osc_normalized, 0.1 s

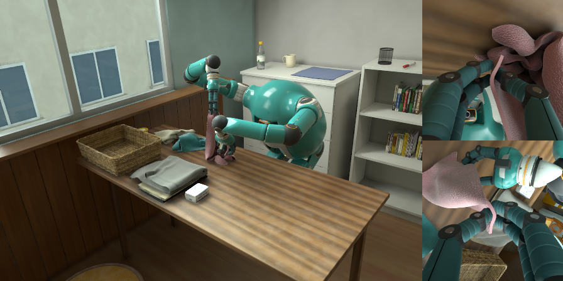R 507 -22 1034, 31 31 -90, 63 64 44, 0, tips 0 -7 146, 12 5 147, -12 5 148. L 482 40 837, -47 -32 -82, 42 -90 11, 0, tips 0 9 147, 12 -7 148, -12 -4 148. Base. Camera 1506 1155 1557, -58 -71 -40, -75 65 -6

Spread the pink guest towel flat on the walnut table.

[0.000, 0.000, 0.000, 0.019, -0.016, -0.037, 1.00, 0.000, 0.000, 0.000, 0.000, 0.000, 0.000, 0.000, 0.000, 0.000, 0.003, 0.046, 0.021, 0.031, -0.062, 0.067, 1.00, 0.000, 0.000, 0.000, 0.000, 0.000, 0.000, 0.000, 0.000, 0.000, 0.000, 0.000, 0.000]
